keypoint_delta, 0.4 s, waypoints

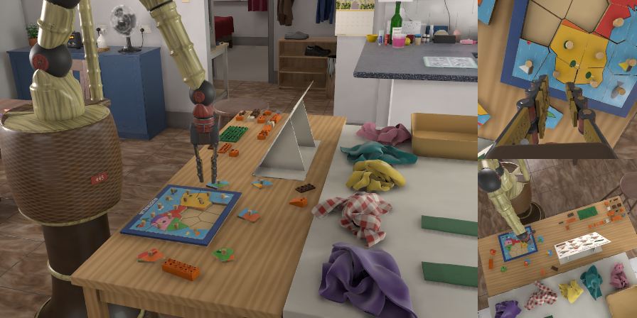R -122 644 1426, 0 100 0, -100 0 -5, 25. Base. Camera 725, -1 38 92, 100 3 0

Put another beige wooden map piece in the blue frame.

R528514588499501502499500502 B500500500
